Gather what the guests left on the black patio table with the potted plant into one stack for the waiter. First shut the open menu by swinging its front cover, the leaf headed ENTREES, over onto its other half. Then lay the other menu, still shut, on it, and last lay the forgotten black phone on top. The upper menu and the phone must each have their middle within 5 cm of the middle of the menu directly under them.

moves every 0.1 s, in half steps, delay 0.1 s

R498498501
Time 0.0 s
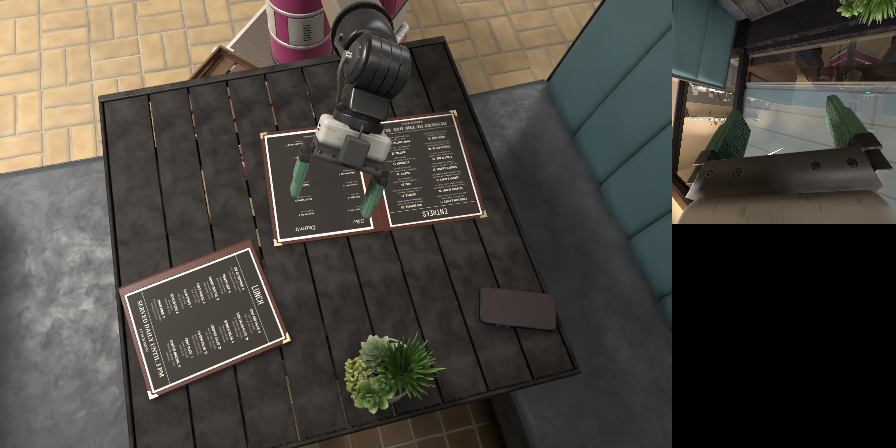C567 R499675333470563429595528485094e510653391

R511514515498512491500
R529540535495532478497
R543560553495546470500
R544564558493550468496
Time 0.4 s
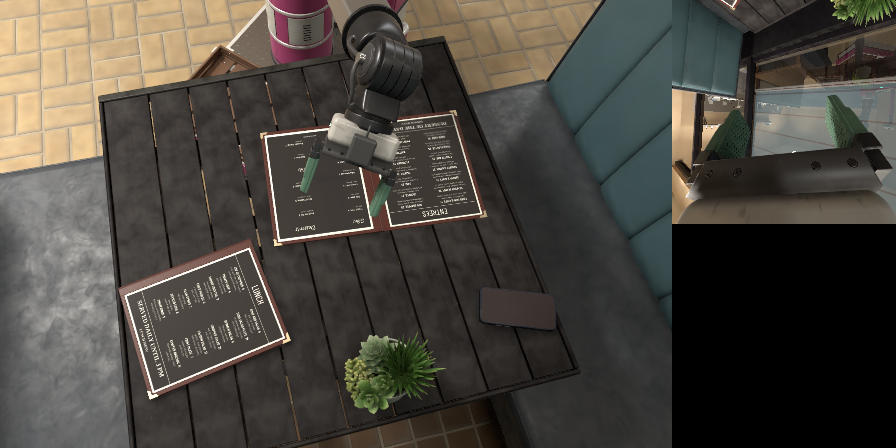C567 R504681337466565432594518470094e514657393

R546564558494550466500
R545566556494550466500
R548566556494550466500
R546564556493550468497
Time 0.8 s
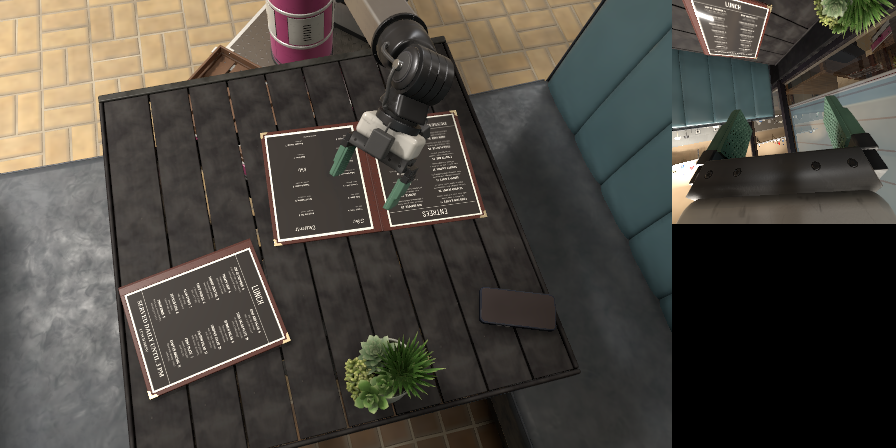C567 R514695349459571442578494438090e526667400

R548564556493550468500
R548566556494550466500
R548564556494550466500
R548564556494550466497
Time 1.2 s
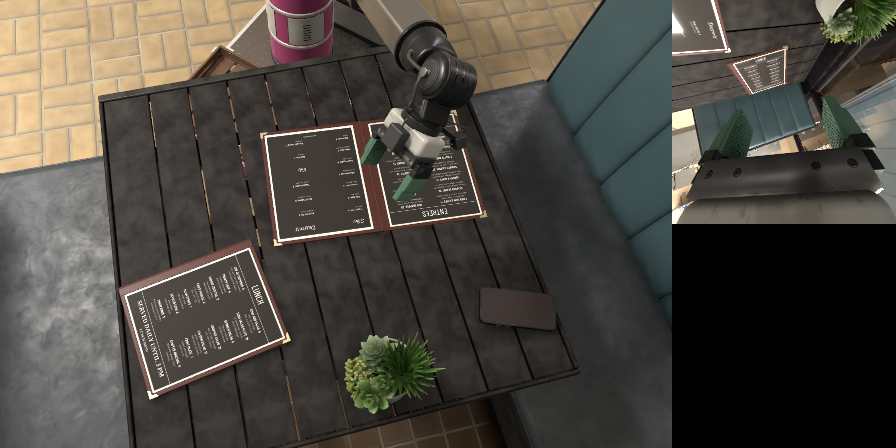C567 R525709361458578453548475416087e536677406

R551566555494548466500
R551566555494548466500
R549564555494550466500
R551564555494550466497
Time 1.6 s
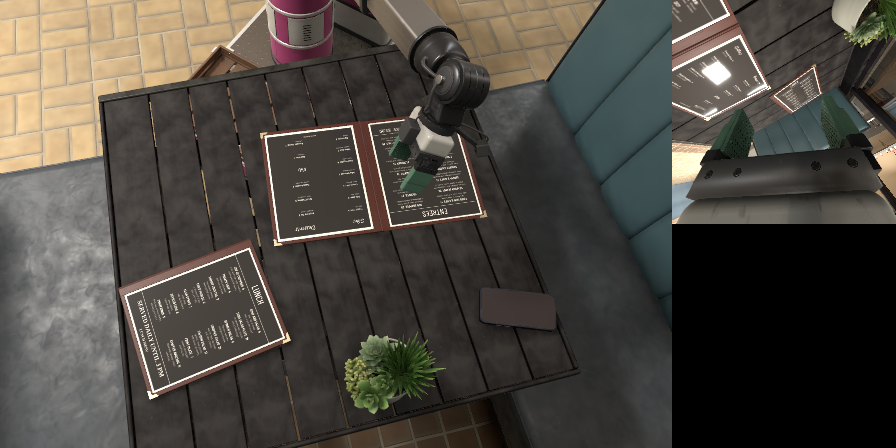C567 R535723373463585463508464407084e544687413

R551564555494550466500
R551564555494550466500
R551564555494550466500
R551564555494548466497
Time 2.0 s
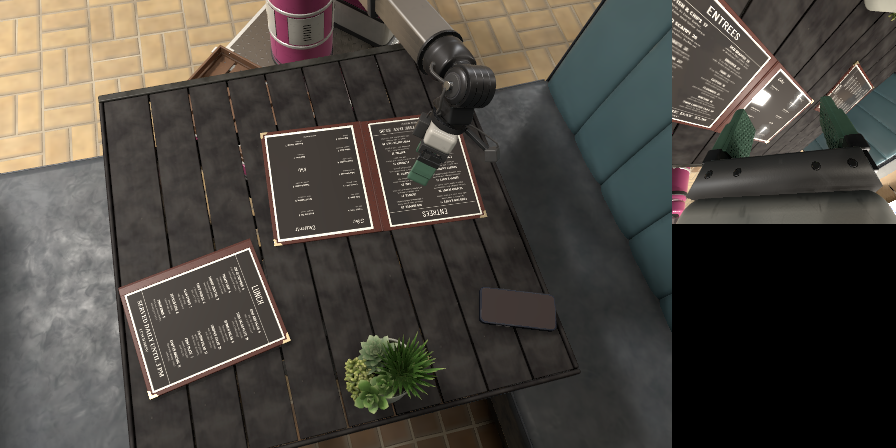C567 R546738384473592471466462414081e549697421

R551562555494548466500
R553564554494550466500
R553562554494550466500
R551562553494550466500
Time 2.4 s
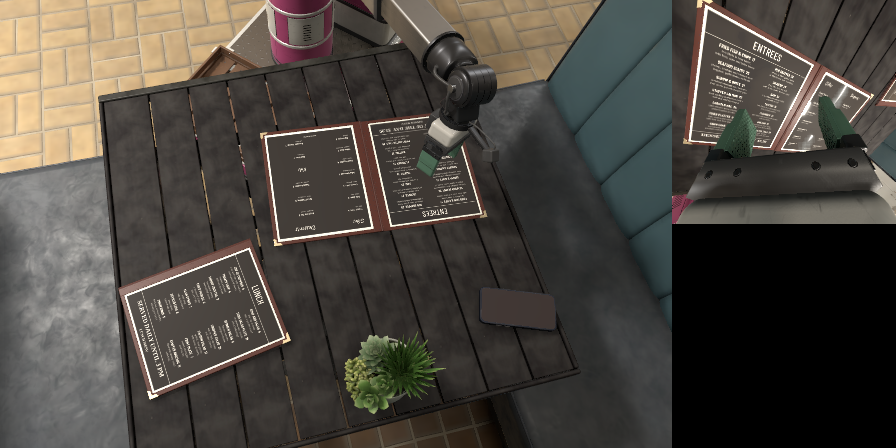C567 R558752396485595473430471435078e554708430

R551564553494550466500
R550564551494550466497
R540572540495546468500
R529578527495542470500
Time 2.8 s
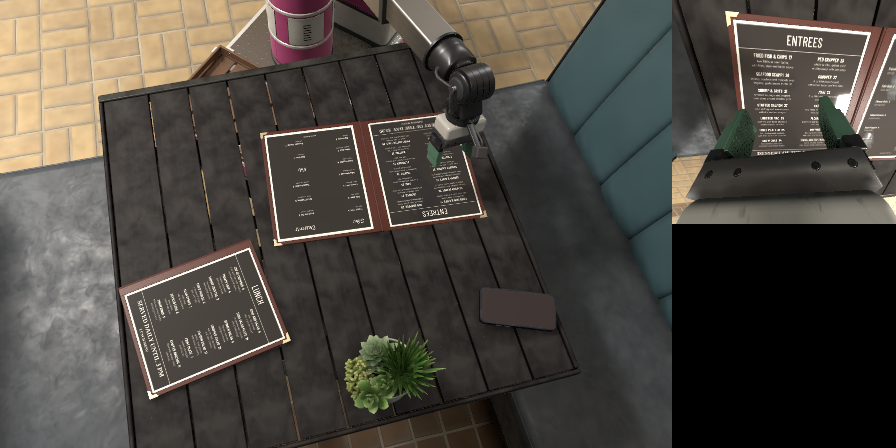C567 R569766406499596471407489466078e557720441

R515562516495532478500
R504528507498516489500
hold
hold
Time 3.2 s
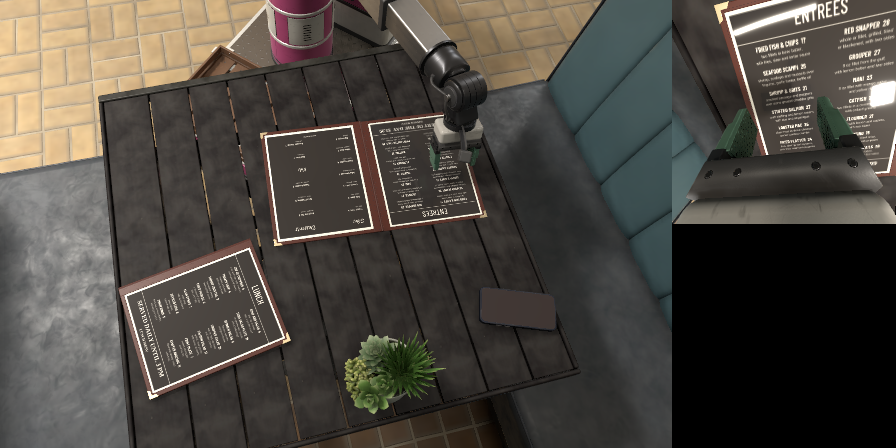C567 R572777409505595469401500484075e557731447

R498496500
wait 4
R496496501
R496494501
hold
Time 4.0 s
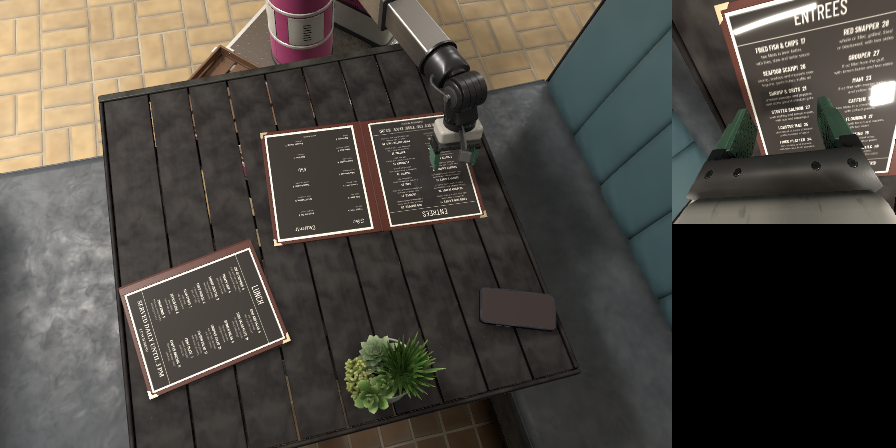C567 R571776409505595469401500484075e557731447

hold
R498500500
R491520502
R487540503
R489542504
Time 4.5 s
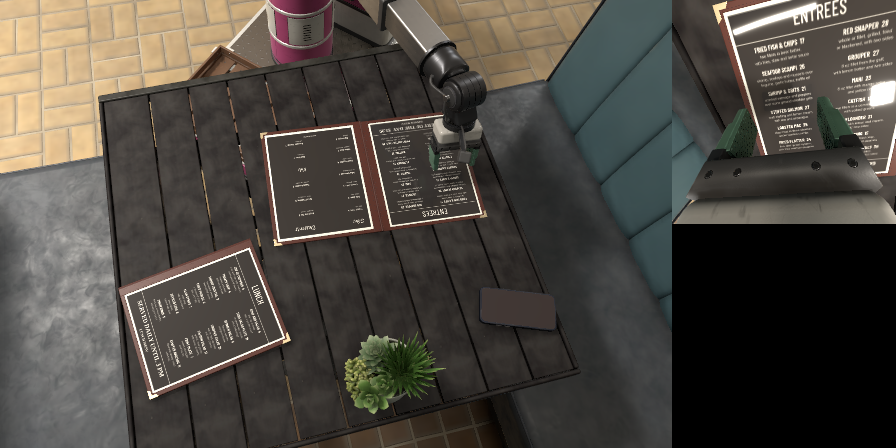C567 R571778409505595469401500484075e557732447

R496528501
R498512501
hold
hold
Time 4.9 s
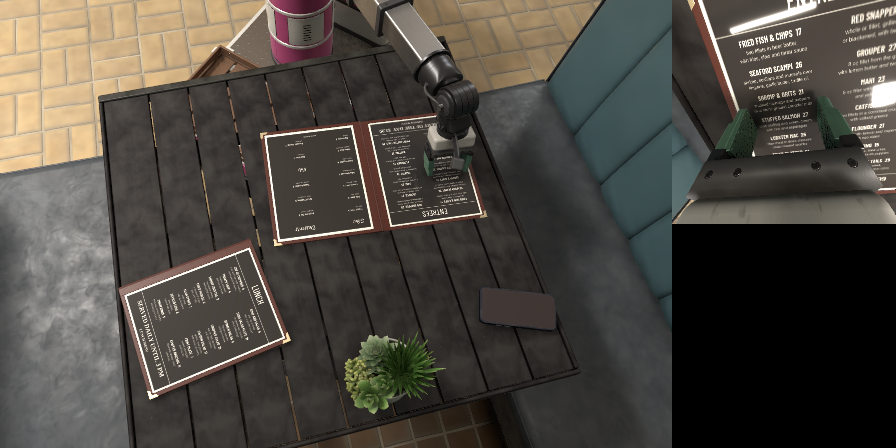C567 R570785409505595469401500484075e555738447

R498500500
R498502500
R498504500
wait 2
R529502507
R558502514
R576502518
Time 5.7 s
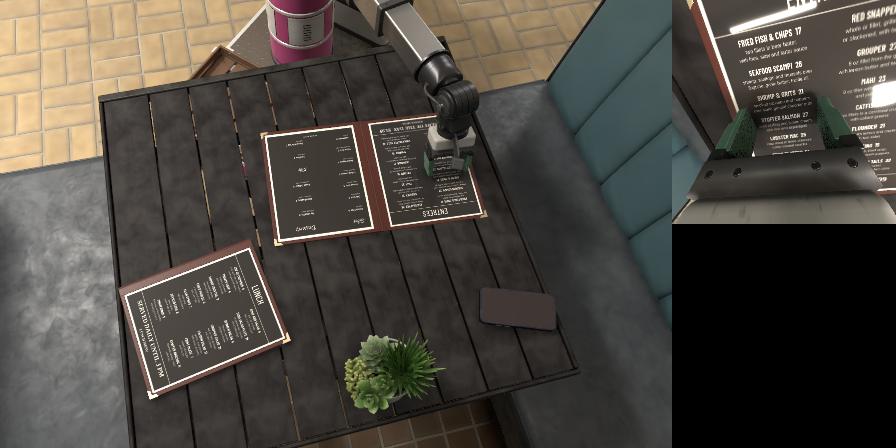C567 R572785410505595469401500484075e557738448

R574502519
R574502519
R570502518
R544502512
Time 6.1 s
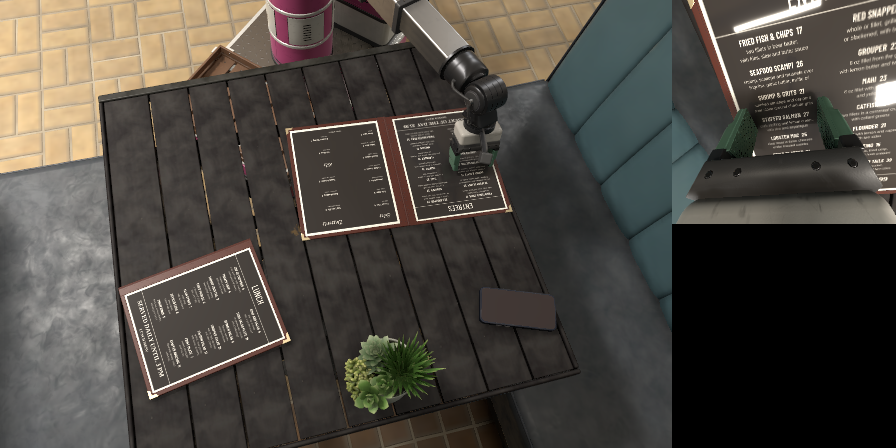C567 R587785414505595469401500484075e571738450

hold
R502502500
R500502500
R502498500500500502500
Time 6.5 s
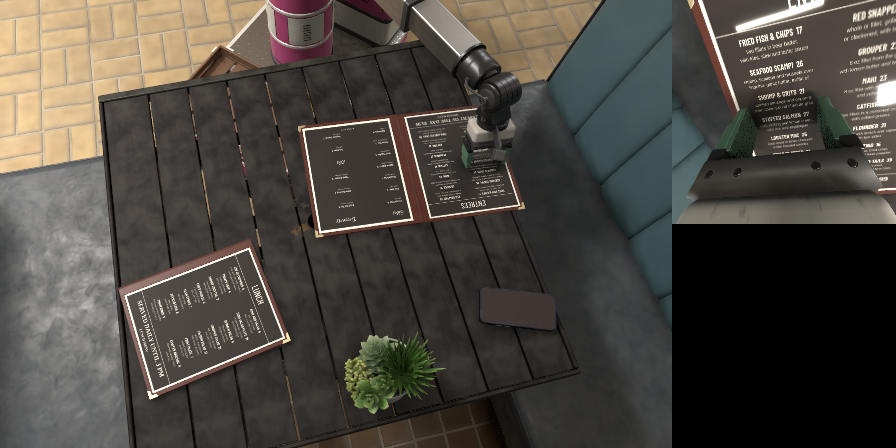C567 R593785415505595469401500484075e576738452

R509482504497500514500
R521464509494500527500
R533464516492500533500
R541476518492500535500
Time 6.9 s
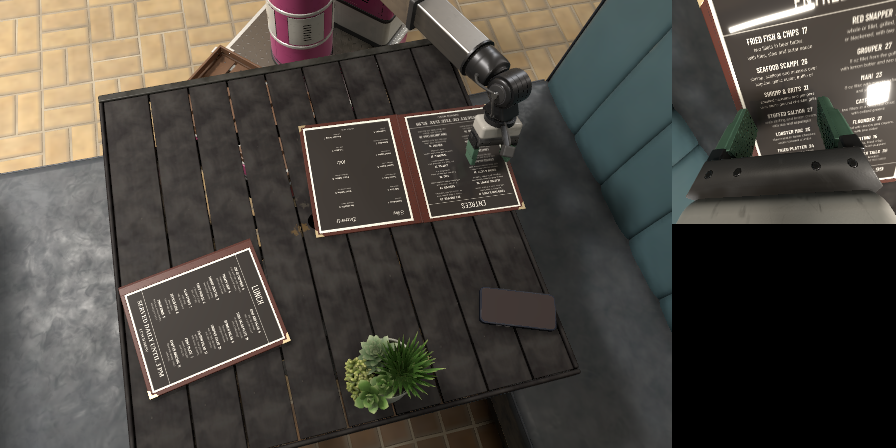C567 R595782416496594467402490484075e582736453

R543492518494498536500
R540504515494498536500
R522518509492500535500
R501526502492500535500
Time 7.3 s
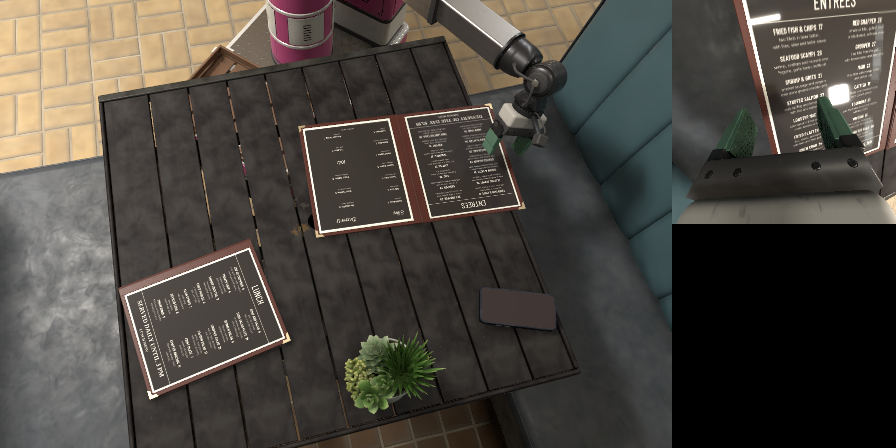C567 R604780420473588462408465484075e600737457

R482524498494500536500
R470516495494500536500
R464512496494500536500
R466504496493498531500
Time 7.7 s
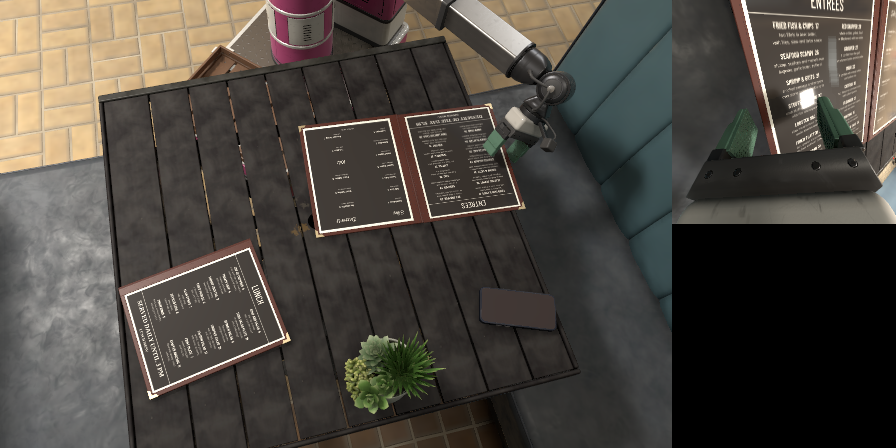C567 R602785420451576458420441487075e608746459

R476476496495498519500
R486446499498500508500
R486418499
R482400496
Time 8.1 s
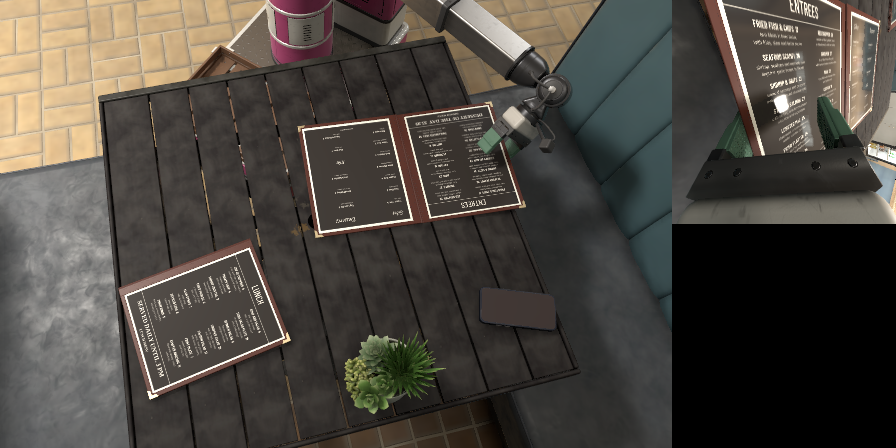C567 R597781419440567455430429488075e609747460

R474390496
R468388495500500500460
R452396493500500500460
R443408491500500500460
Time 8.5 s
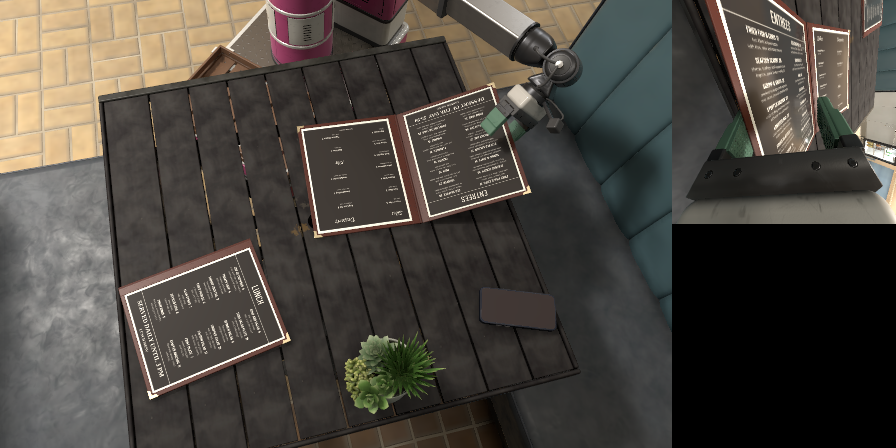C567 R593760418440567455430430488066e604728459

R459444492500500500464
R484478496
hold
hold
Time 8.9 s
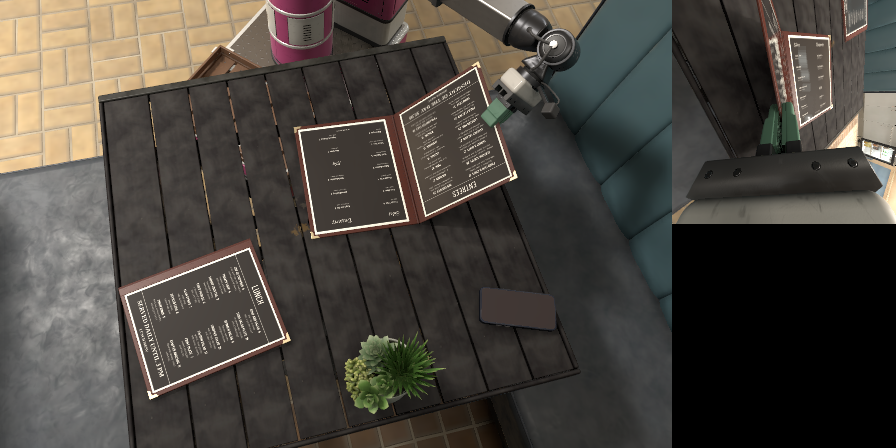C567 R585747417440567455430430488002e598718458

R498498500500500500500
hold
hold
R472476496502500484500
R447456492505500468500
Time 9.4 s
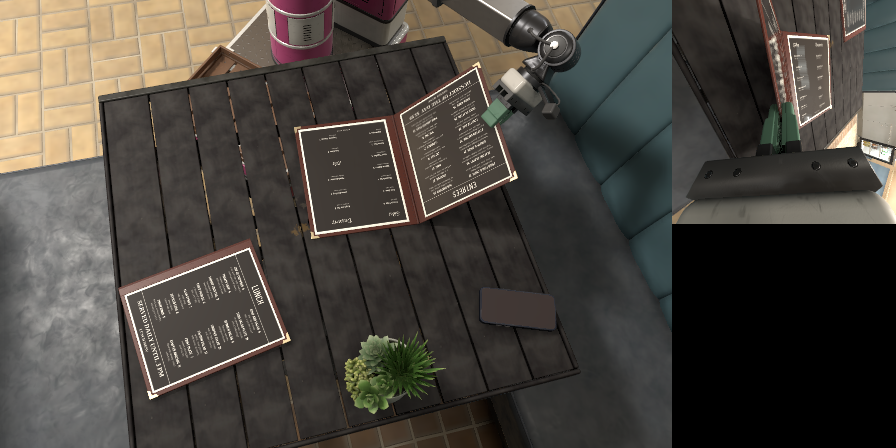C567 R585747417440567455430430488002e598718458

R427450489507500461500
R421456486507500463500
R415462484507500463500
R409466483507500463500
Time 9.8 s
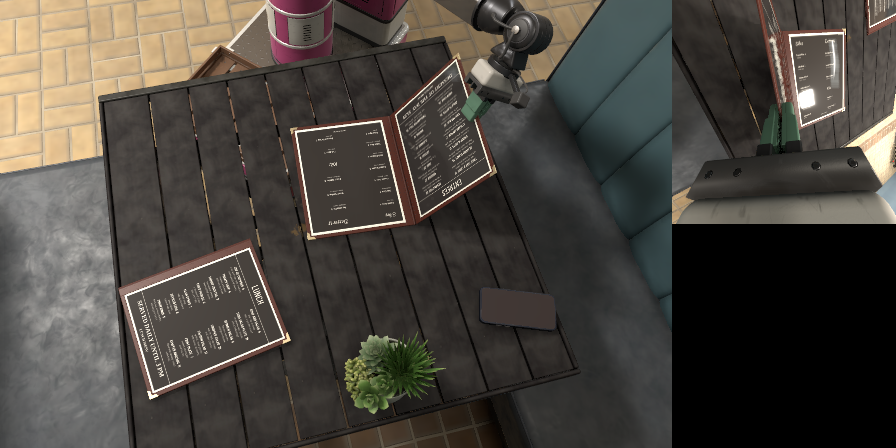C567 R570738414462583459413452485002e578704455

R404472482507502463500
R400478481507502463500
R398484480507502463500
R396488480507500463500
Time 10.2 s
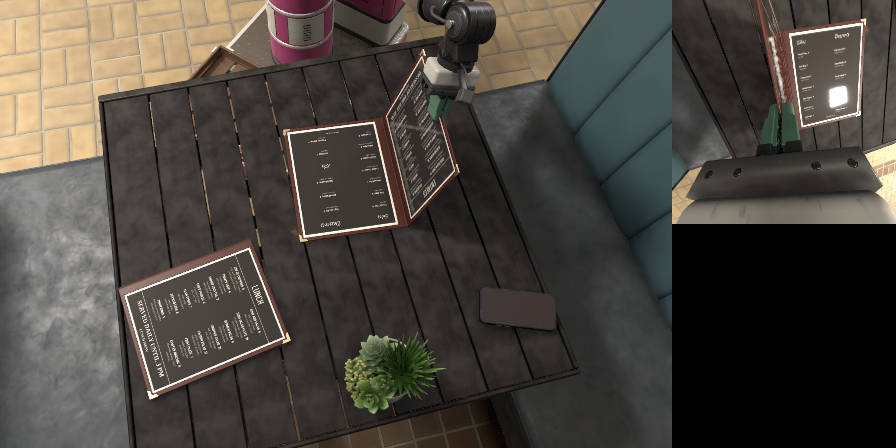C567 R551732410487592463403480484002e550694451

R394496479506500464500
R396500480506502464500
R398506480506502466500
R402510481506502466500
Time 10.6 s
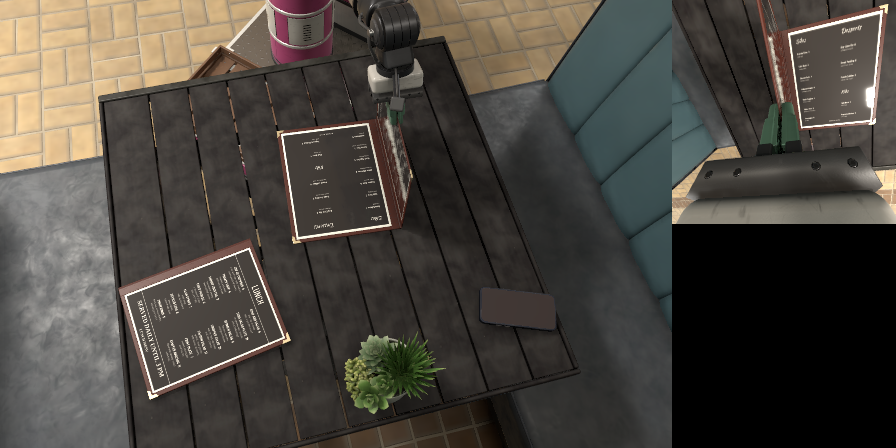C567 R530730406514594468402509484002e521692446

R407514484506502466500
R413518486506500466500
R421524488506500466500
R427528487506500464514
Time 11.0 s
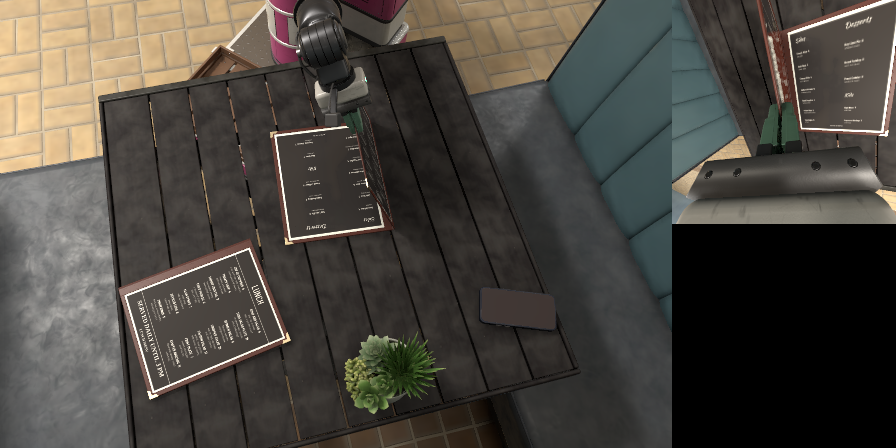C567 R512734403539588472408536485002e493696442

R433534488506500464500
R435538489506502464540
R439540490506502464540
R441546490506500466518
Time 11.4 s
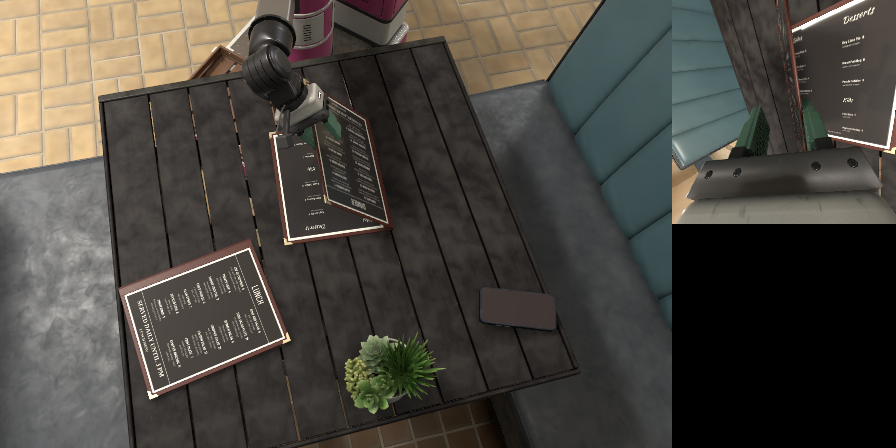C567 R498741401561575475421560487055e472708438

R441560490503500478500
R439578490502500490500
R448588492500500498500
R460590495
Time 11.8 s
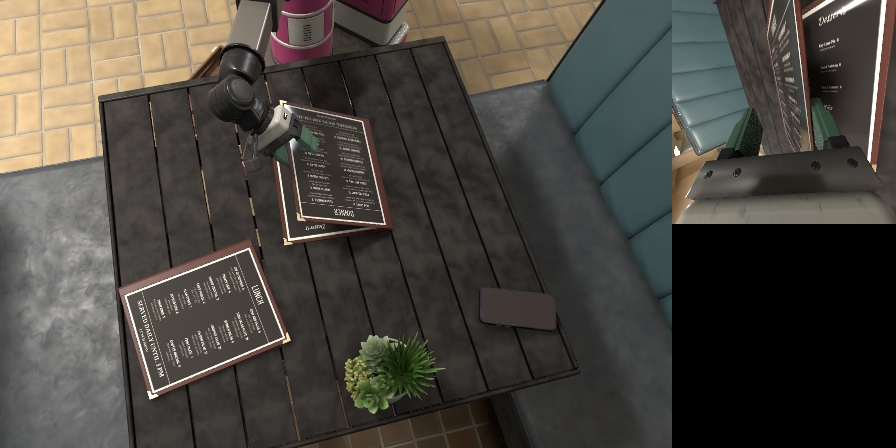C567 R486756399572566477431571489060e456723435

R470580497
R476568496
R478550497
R476534496
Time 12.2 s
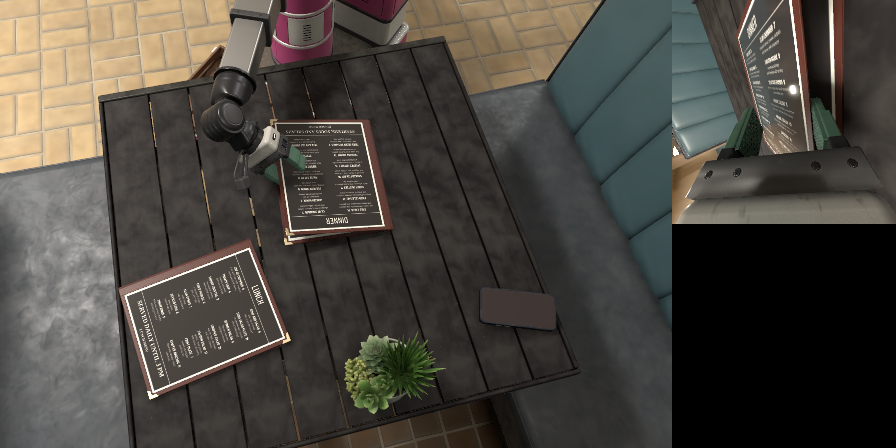C567 R480772398571566477430571488060e450739434

R470518495
R466510494
R464506496
R468504495
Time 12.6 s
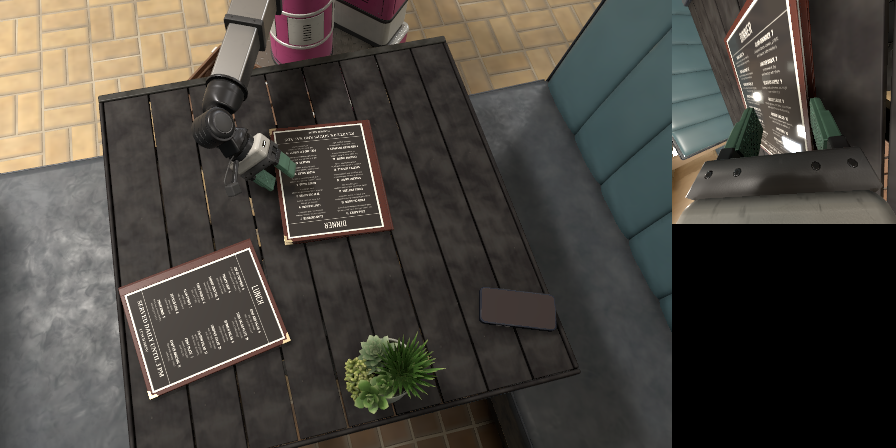C567 R474776397571566477430571489060e445743433

R478500497
hold
hold
hold
hold
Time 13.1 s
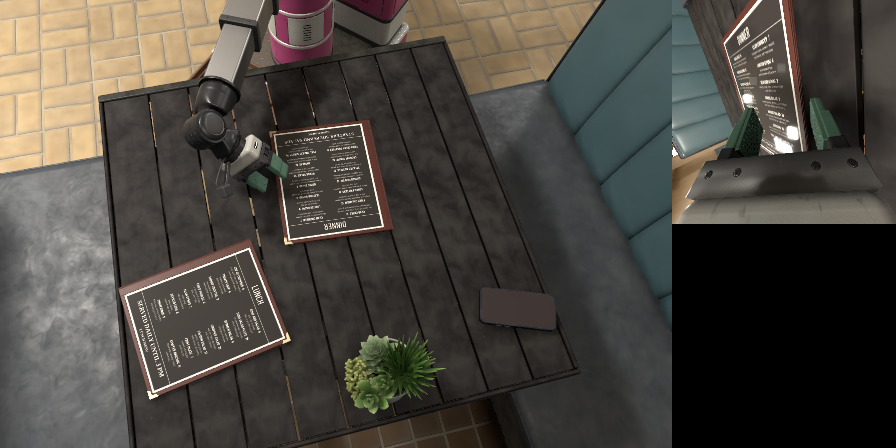C567 R470777396571567477430571489060e441744432

hold
R500500500
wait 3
R477466482503508505514
R456440461506518510515
